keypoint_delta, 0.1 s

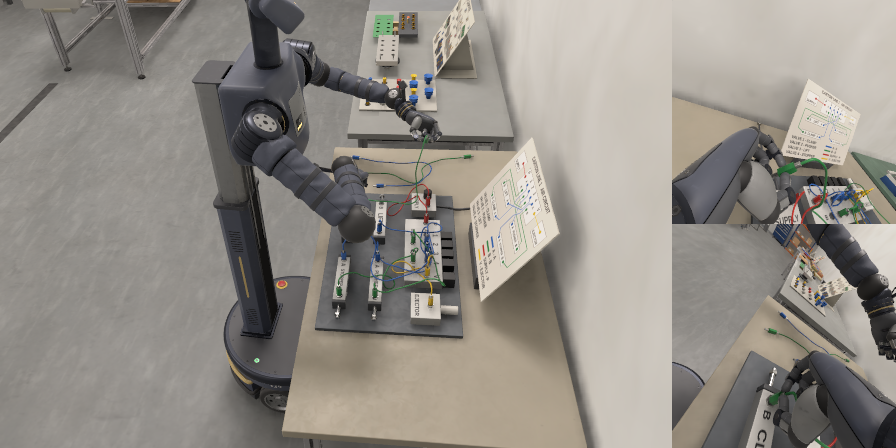R 4 1177 1478, 5 100 2, 26 -4 97, 0, tips 18 37 106, 19 55 108, 7 45 63, -10 43 56, -22 42 51. L 253 1048 1579, -8 35 -93, -100 -5 6, 2, tips 18 -34 106, 19 -58 108, 7 -45 62, -10 -43 56, -22 -41 51. Base. Camera 1250, -3 66 75, 100 4 0

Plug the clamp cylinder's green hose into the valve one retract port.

R500499500t500504498i501496497m500499502r500500500l501499501 L500500500504501500495500500t501493496i502508496m500500500r500501500l500500500 B500500500
